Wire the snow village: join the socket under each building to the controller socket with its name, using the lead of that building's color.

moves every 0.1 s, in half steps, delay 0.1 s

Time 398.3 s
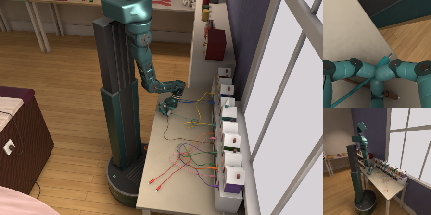C542 R511817592445583513480472594002t500489636i505503633m491505637e491735566

R506488499503508495500t500507495i495497497m509495493
R516464500511522487500m510494492
R526438498519538477500i495497496
R532420494523548468500t500508495i494497496m511494492
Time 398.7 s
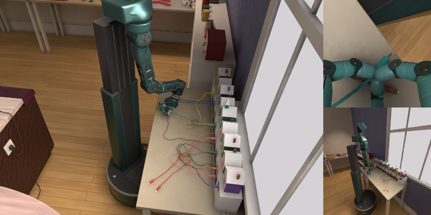C542 R513812593452585522487468594002t500489637i505503633m491505637e485737560

R534410489523554461500t500509493i493496494m513493490
R536404489523558459500t500510493i491495493m514492489
R541404490523562461500
R547404489524566463500t500511493
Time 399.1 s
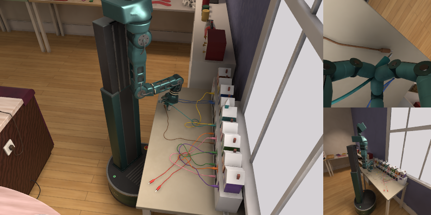C542 R520796592484588545509456589001t500489637i505503633m491505637e472737553

R550408488524568465500
R554414487526570471500
R558432484525572477500t500511492m514492488
R561458481525572484500i491495493
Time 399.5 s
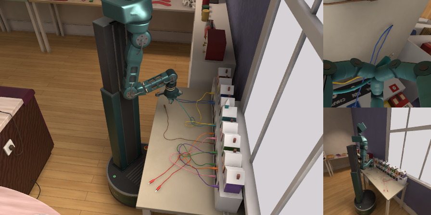C542 R532777589529578556534437570001t500490637i505503634m491505637e459735550

R564484476526574489500t500508494i494497496m511494491
R568502473528574495500m511494492
R571516472528574497500
R571524472531572499500
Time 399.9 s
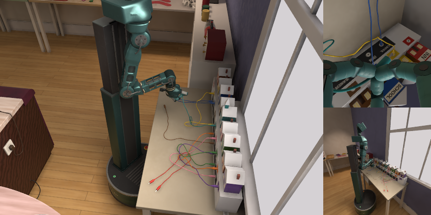C542 R547772584565564542558423527001t500490637i505503634m491505637e457734552

R568528473535570500500m511493491
R562530476537568501500t500510493i492496494m513493490
R560534483540568503500i491495493m514492488
R554538487543566506500t500511492
